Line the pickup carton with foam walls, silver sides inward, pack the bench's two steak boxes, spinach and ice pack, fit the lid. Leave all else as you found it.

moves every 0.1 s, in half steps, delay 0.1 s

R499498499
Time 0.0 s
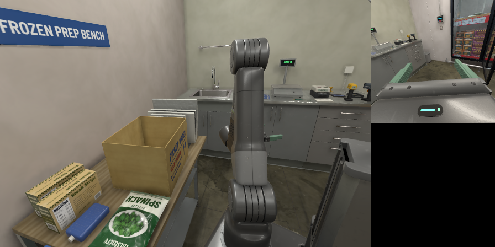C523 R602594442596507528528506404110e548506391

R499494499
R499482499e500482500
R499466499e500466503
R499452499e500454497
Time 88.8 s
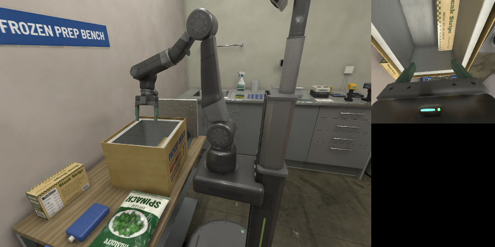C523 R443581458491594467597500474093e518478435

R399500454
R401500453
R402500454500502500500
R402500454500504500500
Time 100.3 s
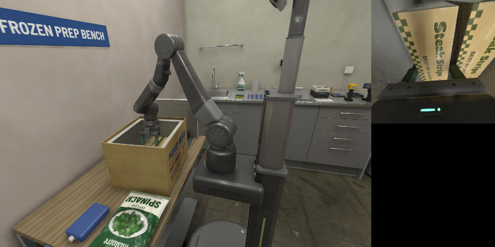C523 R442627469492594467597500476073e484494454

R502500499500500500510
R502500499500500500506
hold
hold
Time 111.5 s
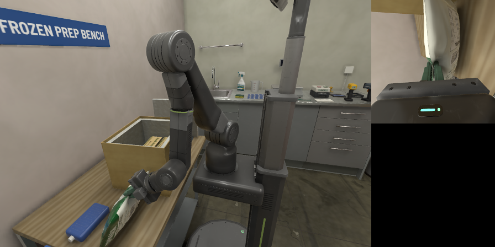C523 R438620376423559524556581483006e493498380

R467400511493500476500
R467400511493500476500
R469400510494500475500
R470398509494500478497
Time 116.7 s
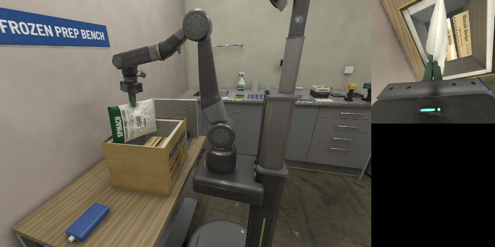C523 R426565473491599505590510457002e512479433

R485558502497472495500
R493560500498484497500
R499564498499494498500
R503566498
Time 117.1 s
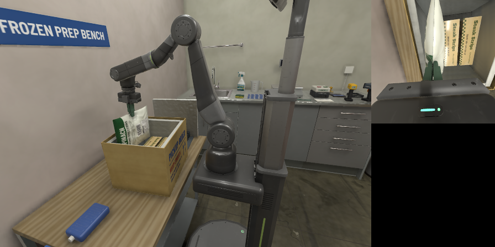C523 R423582474494600501597506475002e501483437

R504566500
R504566500499500498500
R502566499
R502566499
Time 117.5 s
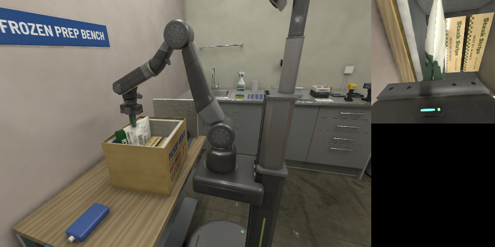C523 R423598474496600501597505475002e493487439

R503562498
R504550500
R504536500
R503526501
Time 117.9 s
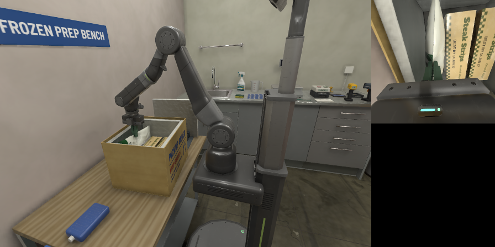C523 R423610473495600501597505475002e487490440

R502520499
R503510498499500498500
R503504498
hold
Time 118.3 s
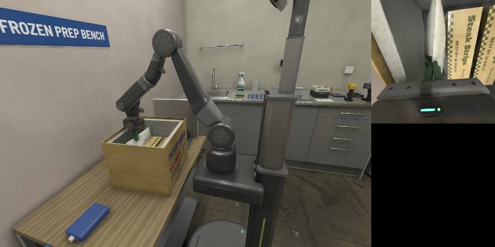C523 R423615473496600501597504475002e484492441

hold
hold
R503504501500500500530
hold
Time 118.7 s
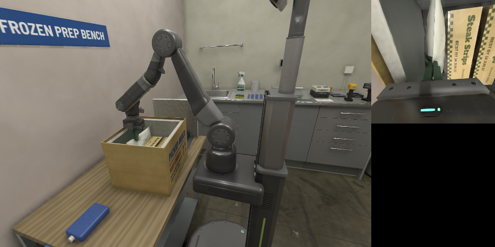C523 R423615473496600501597504475002e483492441

hold
hold
hold
hold
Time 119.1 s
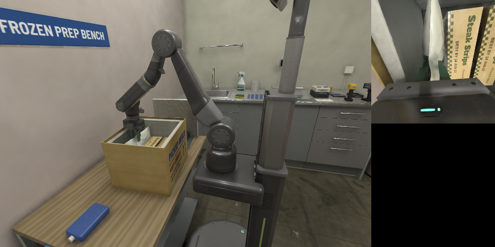C523 R423615474496600501597504475032e483492441

R503496498
R503478498
R503454498
R504422500
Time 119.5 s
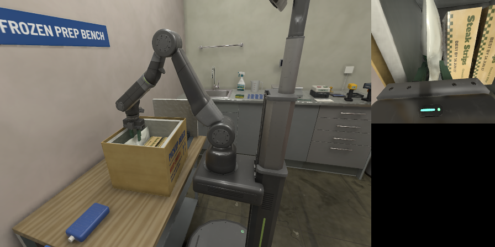C523 R423613473496600501597504475032e486490440

R504400500
R504396500
R503408498
R503432498
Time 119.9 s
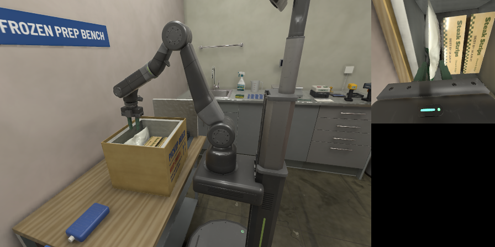C523 R424595473496600501597504475032e495485438

R503456498
R502478499
hold
hold
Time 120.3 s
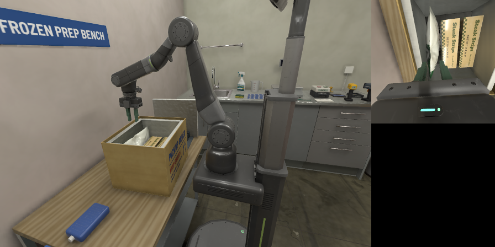C523 R424584473496600501597504475032e500483437

hold
R493498476498502501540
R483496449494502501540
R474496420489502502540
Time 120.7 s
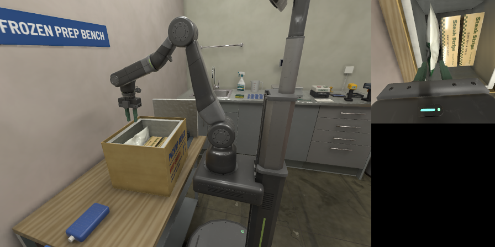C523 R422584470496600500597504474032e500483436

R467494400488504503540
R462494392486504504540
R461494390486504504540
R461494390485504502540
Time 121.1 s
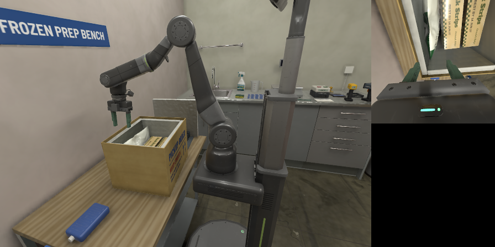C523 R414583446493599490596503471085e498484430

R463494389485504502525
R462494392485504502500
R462492392484504505500
R462492392484504505500
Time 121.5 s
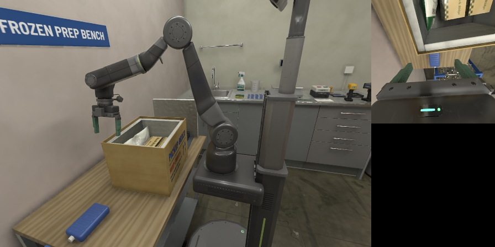C523 R406582425492598481595502469110e495485426

R462496392486504504500
R463510394485504502500
R466530401485504502500
R474558422490502504500
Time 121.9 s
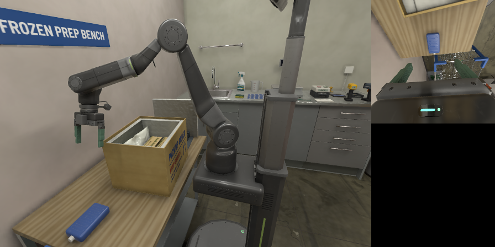C523 R398583402489595471594500465110e490488419

R482584443
R488600461
R491604473498500501500
R495594480
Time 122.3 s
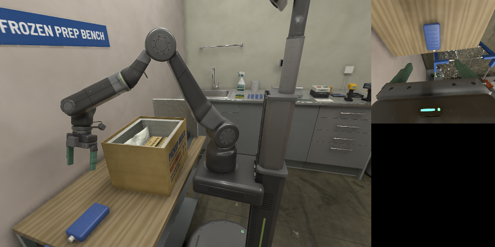C523 R393602390488594469594500465110e479494413

R496582482
R498568485
R498554489
R499536494
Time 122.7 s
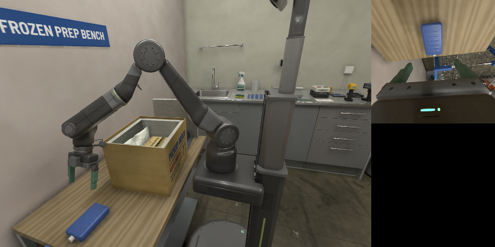C523 R392621385488594468594500465110e468503408

R500522496
R501510497
hold
hold
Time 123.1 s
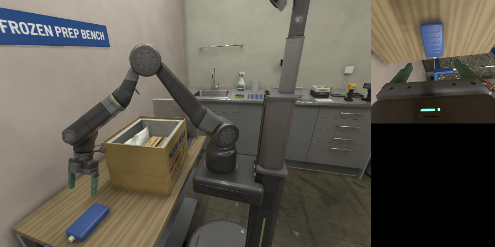C523 R391624385488594468594500465110e467505407

hold
hold
hold
R503496505
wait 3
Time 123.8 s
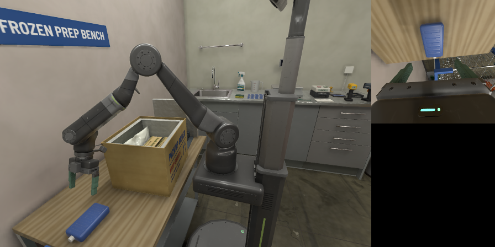C523 R391624385488594468594500465110e467505408

R502516499500500500496
R501536495
R499560491
R500574488
R500584488
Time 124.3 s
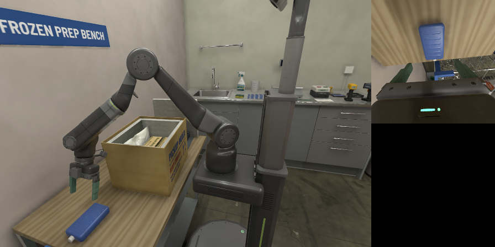C523 R391634384488594468594500465106e461512405

R500582488
R500576493
R501566495
R502554496
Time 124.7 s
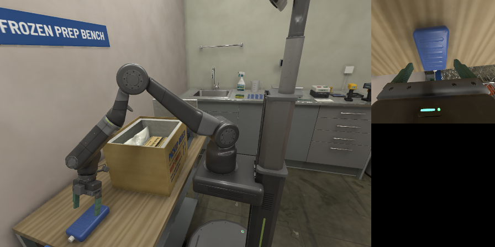C523 R390652381488594468594500465106e453522402

R502542499
R503532501
R502522503
R504512502
